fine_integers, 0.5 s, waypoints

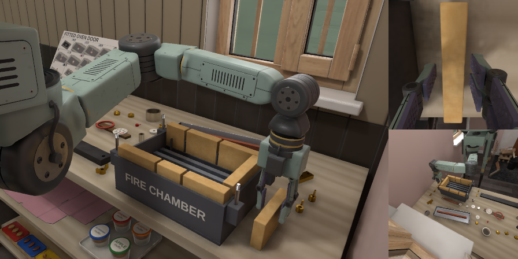R 588 -268 67, 0 0 -100, 0 -100 0, 42. Base. Camera 57 -407 463, 76 51 -41, 57 -82 6
58767,-26849,6733,31392,-60,51,4178,0,0,0

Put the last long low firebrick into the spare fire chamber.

58809,-26855,6751,31390,29,163,0,1,7,3
